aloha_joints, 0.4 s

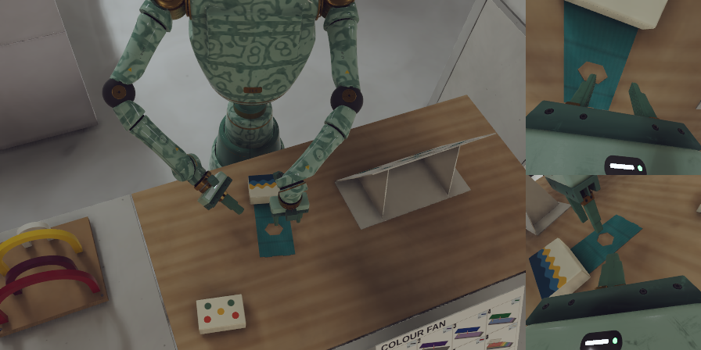R joints 62 34 -105 81 -132 -5 20, 509 -52 922, 44 75 -49, 86 -51 0, 0. L joints 70 8 -94 49 101 -85 -105, 539 97 905, 0 2 -100, -12 99 2, 59. Torso joints 458. Base. Camera 1305 -71 2344, -54 6 -84, 4 100 4
[1.221, 0.144, -1.634, 0.851, 1.756, -1.476, -1.831, 0.53, 1.087, 0.589, -1.829, 1.412, -2.303, -0.087, 0.347, 0.00, 0.458, 0.000, 0.000, 0.000]

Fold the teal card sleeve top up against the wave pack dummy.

[1.212, 0.138, -1.623, 0.822, 1.744, -1.457, -1.918, 0.53, 1.095, 0.561, -1.850, 1.370, -2.293, -0.106, 0.364, 0.00, 0.458, 0.000, 0.000, 0.000]
